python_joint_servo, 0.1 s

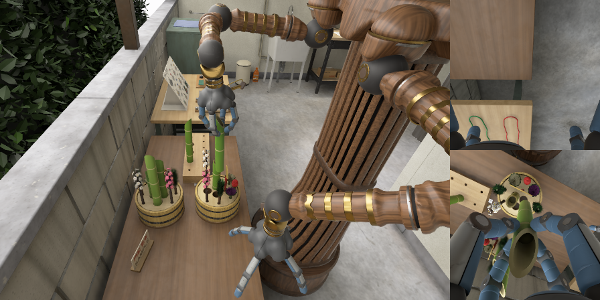R joints 9 96 -93 98 103 -89 19, 552 124 493, -13 -6 -99, 36 93 -10, 32, tips 0 -25 178, 25 0 178, 0 27 179, -27 0 178. L joints 88 92 -127 120 71 -57 80, 429 518 228, 0 0 -100, -73 -69 0, 195, tips 0 136 159, 138 0 162, 0 -138 162, -138 0 162. Torso joints 500. Base. Camera 633 910 1004, -11 -78 -62, -99 10 5
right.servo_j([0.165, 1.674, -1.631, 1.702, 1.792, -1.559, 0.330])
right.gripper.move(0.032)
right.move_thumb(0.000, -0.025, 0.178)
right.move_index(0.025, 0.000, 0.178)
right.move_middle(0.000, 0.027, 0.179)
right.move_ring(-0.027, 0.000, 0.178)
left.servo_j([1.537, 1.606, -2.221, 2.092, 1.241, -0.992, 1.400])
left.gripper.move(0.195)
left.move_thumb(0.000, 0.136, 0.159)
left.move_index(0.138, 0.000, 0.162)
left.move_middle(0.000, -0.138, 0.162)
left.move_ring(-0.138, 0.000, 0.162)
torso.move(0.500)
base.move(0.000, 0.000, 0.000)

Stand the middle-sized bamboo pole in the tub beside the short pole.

right.servo_j([0.153, 1.619, -1.703, 1.690, 1.722, -1.500, 0.262])
right.gripper.move(0.017)
right.move_thumb(0.000, -0.014, 0.173)
right.move_index(0.010, 0.001, 0.170)
right.move_middle(0.000, 0.009, 0.170)
right.move_ring(-0.009, 0.000, 0.169)
left.servo_j([1.537, 1.600, -2.226, 2.085, 1.237, -0.988, 1.398])
left.move_index(0.138, 0.001, 0.162)
left.move_ring(-0.137, 0.000, 0.161)
torso.move(0.503)
